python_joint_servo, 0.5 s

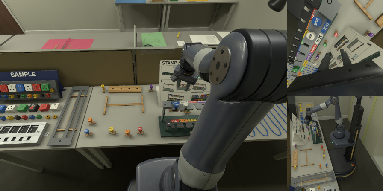R joints 9 20 92 -5 60 32, 479 -82 225, 11 -10 -99, 63 78 0, 36. Torso joints 416. Head -3 50. Camera 17 149 717, 64 -3 -77, -5 -100 0
arm.servo_j([0.154, 0.357, 1.607, -0.088, 1.051, 0.562])
arm.gripper.move(0.036)
torso.move(0.416)
head.move(-0.051, 0.871)

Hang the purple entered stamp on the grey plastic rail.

arm.servo_j([-0.188, 0.531, 1.525, -0.333, 0.922, 1.142])
head.move(-0.054, 0.872)
